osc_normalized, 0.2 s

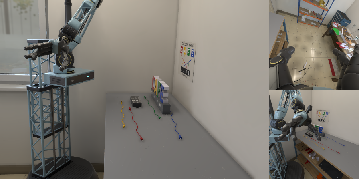R 364 -478 439, 17 -82 -54, -87 -38 32, 129, tips 0 -78 176, 30 125 157, 0 75 178, -30 125 157. Base. Camera 1334 -1477 630, -41 88 -24, 90 43 4

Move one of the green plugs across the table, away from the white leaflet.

[0.102, 0.190, -0.104, 0.186, 0.025, 0.075, -0.51, 0.000, 0.022, 0.001, 0.000, 0.000, 0.000, 0.000, -0.045, 0.000, 0.000, 0.000, 0.000, 0.000, 0.000, 0.000]
